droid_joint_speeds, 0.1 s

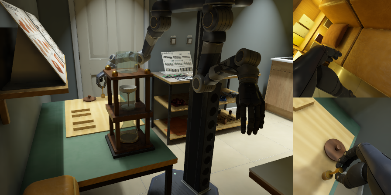R joints 86 45 -23 34 54 -66 -79, 295 -690 104, 0 0 -100, 99 -10 0, 8, tips 15 33 125, 24 57 125, 7 56 126, -10 40 59, -21 40 54. L joints 83 -6 -7 123 17 -84 -27, 223 480 237, 0 0 -100, -70 -72 0, 96, tips 15 12 123, 21 -106 124, 4 -106 125, -13 -107 122, -28 -104 102. Torso joints 765. Base. Camera 853 857 547, -51 -80 -32, -85 53 0

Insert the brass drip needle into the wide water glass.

[0.08, -0.04, -0.03, 0.39, -0.10, -0.23, 0.25, 1.00, 0.000, 0.000, 0.000, 0.000, 0.000, 0.000, -0.005, 0.014, 0.001, 0.000, 0.000, 0.000, -0.004, 0.008, -0.011, 0.00, 0.00, 0.00, 0.00, 0.00, 0.00, 0.00, 0.00, 0.000, 0.000, 0.000, 0.000, 0.000, 0.000, 0.000, 0.000, 0.000, 0.000, 0.000, 0.000, 0.000, 0.000, 0.000, 0.000, 0.000, 0.000, 0.00]
